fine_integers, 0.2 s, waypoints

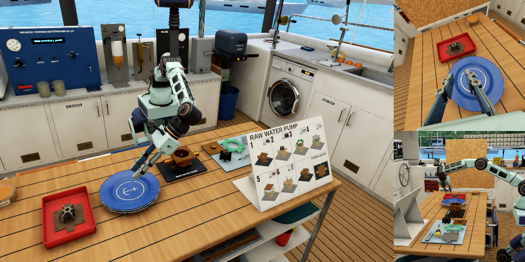R 666 -333 147, -6 -70 -71, -100 9 -1, 34. Base. Camera 1400 -508 745, -75 43 -50, 47 88 5
66564,-33271,14676,16672,-18327,6948,3357,0,0,0

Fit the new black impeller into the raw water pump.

66556,-33271,14691,16671,-18330,6949,3357,281,3151,0
